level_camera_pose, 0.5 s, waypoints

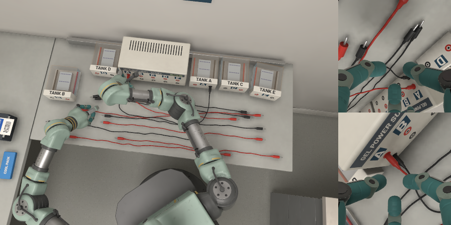R -206 1102 425, 3 86 50, 8 50 -86, 25, tips 0 -20 147, 18 10 147, -18 10 146. L -354 1148 308, 30 77 56, -82 -9 56, 26, tips 0 21 147, 18 -10 147, -18 -10 146. Base. Camera 1242, 0 97 25, 100 0 0
R448775356503586550508550414025t500500500i500500500m500500500 L412787327530577556418491556026t500500500i500500500m500500500 B500500500

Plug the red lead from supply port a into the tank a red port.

R449762351469595498499498400025i501500500 L423785320528576559452457577026m499499500
